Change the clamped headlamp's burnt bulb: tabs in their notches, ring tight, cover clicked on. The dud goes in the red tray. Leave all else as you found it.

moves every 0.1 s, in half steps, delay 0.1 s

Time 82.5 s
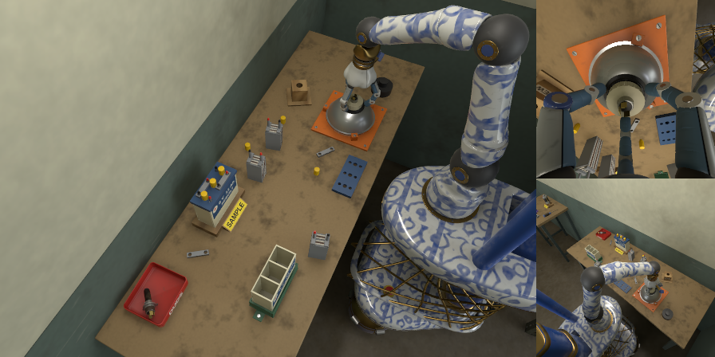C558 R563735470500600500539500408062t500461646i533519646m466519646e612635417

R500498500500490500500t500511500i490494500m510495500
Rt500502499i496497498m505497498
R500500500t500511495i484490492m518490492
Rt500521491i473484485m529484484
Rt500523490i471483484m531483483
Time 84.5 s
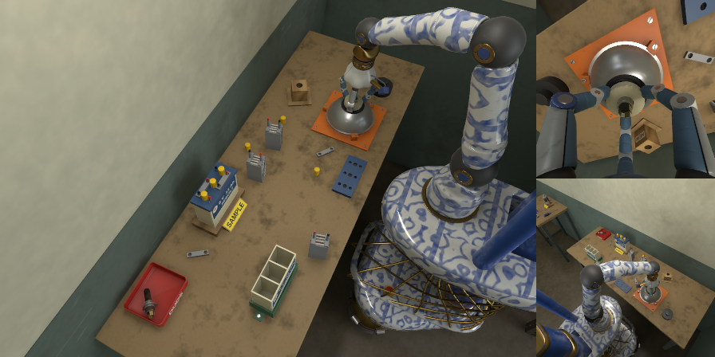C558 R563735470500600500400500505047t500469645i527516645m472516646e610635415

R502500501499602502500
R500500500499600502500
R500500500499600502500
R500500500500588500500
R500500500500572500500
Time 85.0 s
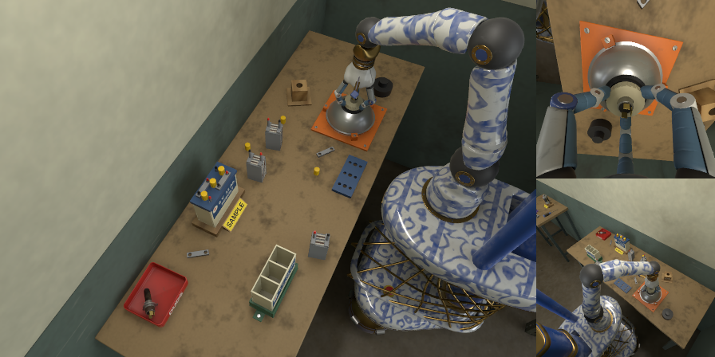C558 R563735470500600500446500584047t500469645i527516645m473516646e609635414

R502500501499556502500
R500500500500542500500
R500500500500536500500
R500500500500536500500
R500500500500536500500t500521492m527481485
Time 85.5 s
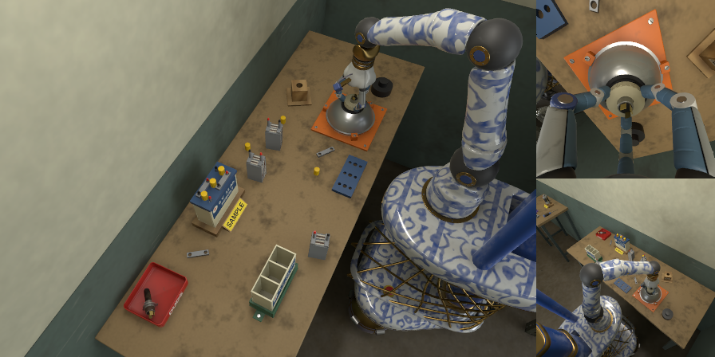C558 R563736470500600500490500600047t500469645i528515645m474517645e608635414

R500500500500536503500
R500502500500538503500
R500502500500536500500i469487485m526480485
R500500500500526500500
R497502500500518500500i466491484m522476486
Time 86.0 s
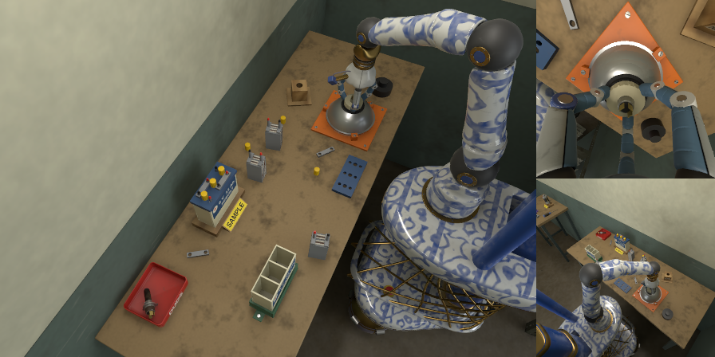C558 R563735470500600500522500598047t500468645i530511646m476519645e608635413

R500500500500496500500
Ri464494484m521474486
hold
Rm521474485
hold
Rt500515495i474494490m517481491
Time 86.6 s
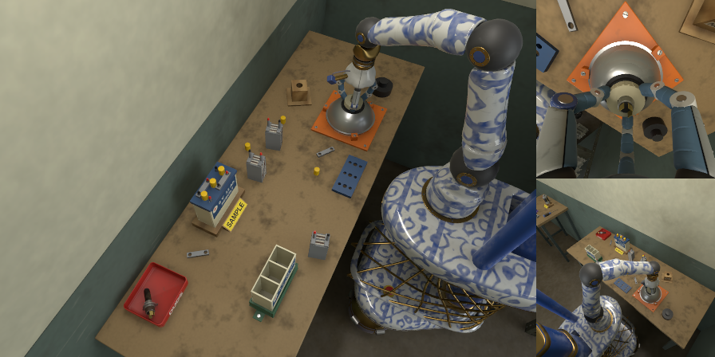C558 R563735470500600500521500598048t500468645i530512646m475519645e608635413

R500500500t500505499i492499498m505494498
R500498500t500499500i501500500m500501500
Rt500499500i501501500m499501500
Rt500498500i501501500m498500500
Rt500498500i501502500m498500500
R500498500500502500500t500494500i504505500m493502500
Rt500494500i504506500m493501500
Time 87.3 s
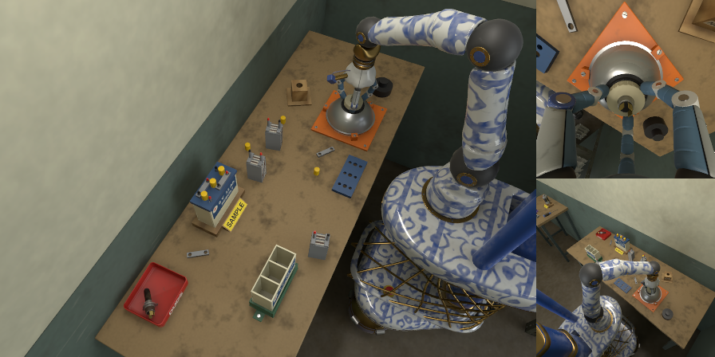C558 R563735470500600500522500598056t500464646i533514646m472521646e608635413

R500494500t500496501m493500501
R500476500t500498501i501503501
R503460502500498500500t500502501i496500501m501497501
R513452512500494500500t500508500i491497500m508495500
R525456526500490500500t500503499i496499499m504497499
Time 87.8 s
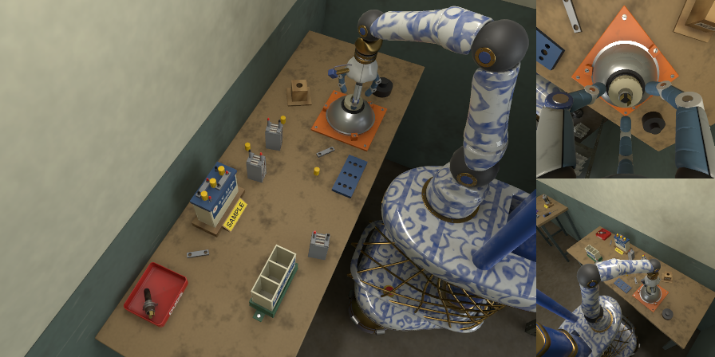C558 R564727471500600500520500598059t500462647i533518647m468519647e611634412

R544478545500484500500t500512497i485492495m515491495
R557502560500478500500t500504500i497498500m503498500
R564514568500476500500i498499501m502499501
R566514569501476498500t500501500i498499500m502499500
R566514569501476498500t500513495i483490493m517491493
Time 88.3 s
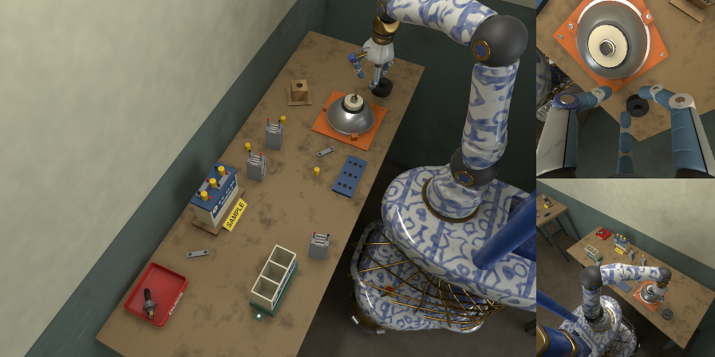C558 R579727487500600500500500600044t500469646i526515646m475514646e611636418

R562518567501478498500t500504499i495497499m504498499
R556528559501482498500t500509498i489494496m510494496
R547536548501486498500t500493503i510506504m489506504
R528538529
R512534511m490506504
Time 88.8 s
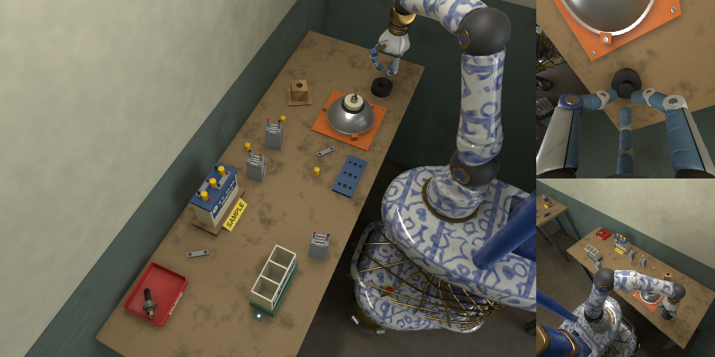C558 R592735502500600500485500599035t500473645i521512645m479512645e609640429

R502520501t500497501
R500506500
hold
hold
R500516500
R502532501
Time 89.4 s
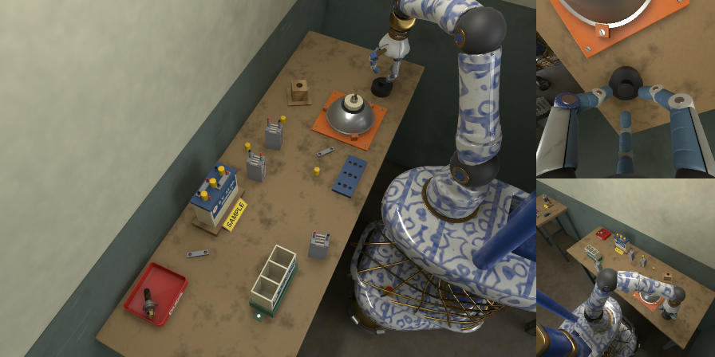C558 R593738502500600500486500599043t500470646i525515646m475515647e608641430

R502538501
R501536498
R500528500
R500518500t500502500i498499500m502499500
R500508500t500508500i494496500m507496500
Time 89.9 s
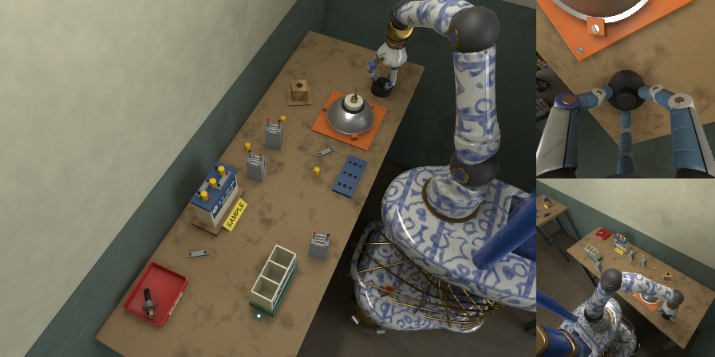C558 R593747502500600500486500599043t500470646i525515646m475515647e606643434

R500502500500502500500t500511500i490494500m510494500
Rt500511500i490494500m510494500
Rt500503500i498499500m502499500
R500500500500498500500t500503498i494497497m506496497
R500500500t500509495i487493492m514492492
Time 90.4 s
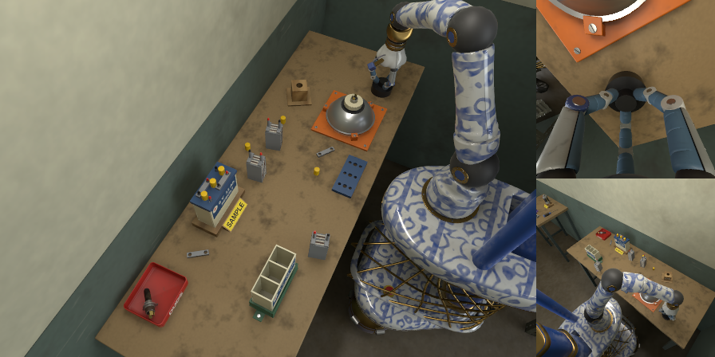C558 R593748502500600500486500599027t500479647i519511647m481511648e606643434

R500494500t500515492i481489488m520489487
R500486500m519490489
R500476500i483490490
R500470500
R501480498
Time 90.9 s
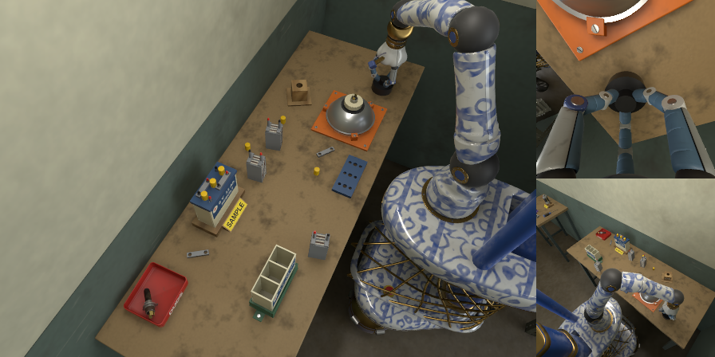C558 R593744502500600500486500599024t500481646i517510645m483509646e607641432

R500494500
hold
hold
R498478496t500516492i480488488m521489487
R492456491t500519490i477486485m525487484
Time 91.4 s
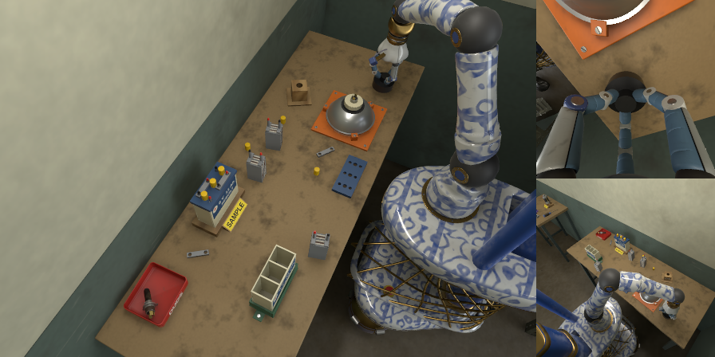C558 R593742502500600500486500599024t500481646i517510645m483509646e608641431

R476444475
R460442457i476486485
R448444446500502500500
R443448440
R441450438499502502500
